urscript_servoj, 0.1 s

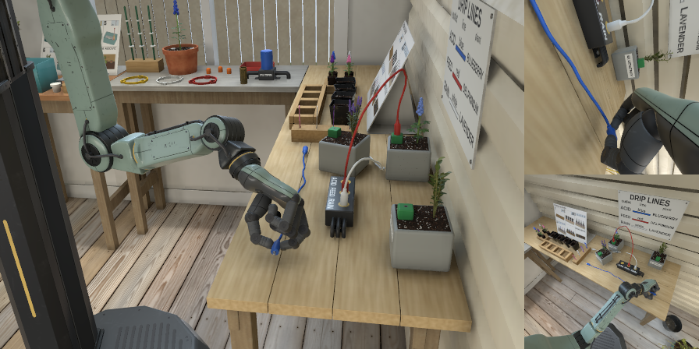R joints 33 -1 111 -23 -60 -27, 467 -365 845, -17 -64 -75, 96 -29 3, 3, tips 22 40 129, 24 70 131, 8 54 76, -14 51 67. Torso joints 640. Base. Camera 384 -1158 1385, 7 90 -43, 99 -10 -5
servoj([0.5725, -0.0228, 1.9367, -0.4057, -1.0468, -0.4783])
rq_move(249)
set_thumb([0.022, 0.040, 0.129])
set_index([0.024, 0.070, 0.131])
set_middle([0.008, 0.054, 0.076])
set_ring([-0.014, 0.051, 0.067])
set_torso([0.640])
set_base([0.000, 0.000, 0.0000])

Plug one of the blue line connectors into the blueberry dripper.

servoj([0.6561, -0.0459, 2.0061, -0.3113, -1.0216, -0.4882])
rq_move(255)
set_thumb([0.023, 0.045, 0.126])
set_index([0.025, 0.065, 0.129])
set_base([0.000, 0.000, -0.0004])
